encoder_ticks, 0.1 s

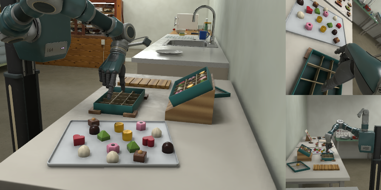R joints 113 22 -119 107 -87 100 -17, 483 -97 70, 3 2 -100, 10 -99 -2, 70, tips 15 -11 123, 15 104 124, 6 43 74, -10 40 66, -22 39 60. Torso joints 637. Base. Camera 992 -927 352, -42 86 -29, 90 44 3
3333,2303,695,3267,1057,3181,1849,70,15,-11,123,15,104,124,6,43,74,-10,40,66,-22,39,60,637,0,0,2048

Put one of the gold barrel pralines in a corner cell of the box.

3337,2314,690,3254,1056,3187,1839,48,15,3,124,15,89,125,6,43,74,-10,40,66,-21,39,60,637,0,0,2048
